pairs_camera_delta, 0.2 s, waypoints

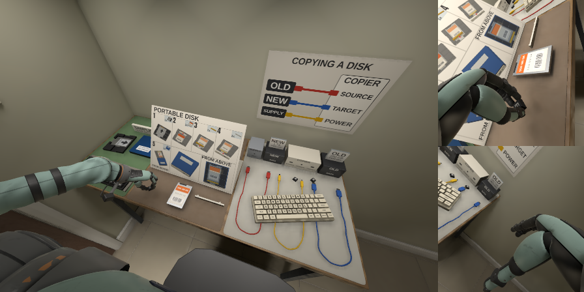R 549 239 290, 2 68 73, 32 -70 64, 81, tips 13 -10 103, 18 89 104, 3 90 105. L -280 165 630, 2 68 73, -87 37 -33, 11, tips 13 -26 105, 20 -49 106, 5 -50 106. Base. Head 19 43. Camera 630, -2 -68 -73

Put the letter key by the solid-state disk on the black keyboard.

R: position x=+0 y=+0 z=+0 rotation rx=+0.0 ry=+0.0 rz=+0.0 | L: position x=-28 y=-19 z=-2 rotation rx=-0.3 ry=-8.9 rz=-10.3 grip=-11 thumb thumb_x=+1 thumb_y=-8 thumb_z=-2 index index_x=-1 index_y=+4 index_z=-1 middle middle_x=+0 middle_y=+3 middle_z=-1 | base forward=+0 left=+0 turn_left=+0.0
